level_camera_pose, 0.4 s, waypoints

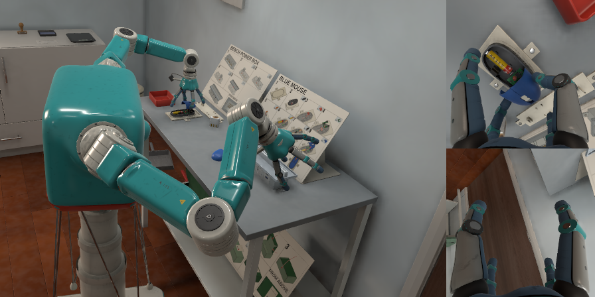R 253 526 914, 76 64 15, 49 -70 52, 126, tips 0 -73 123, 72 0 123, 0 72 123, -72 0 123. L -91 738 1749, 0 100 -1, -47 1 88, 50, tips 0 32 123, 79 0 120, 0 -31 123, -79 0 121. Base. Camera 795, 5 48 88, 100 -10 0
R563631479576564515549430552126t500500500i500500500m500500500r500500500 L477684687500600499453501588050t500500500i500500500m500500500r500500500 B500500500

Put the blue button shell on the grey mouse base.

R563631478 L477686687500600500452500588035t500495499m500509497
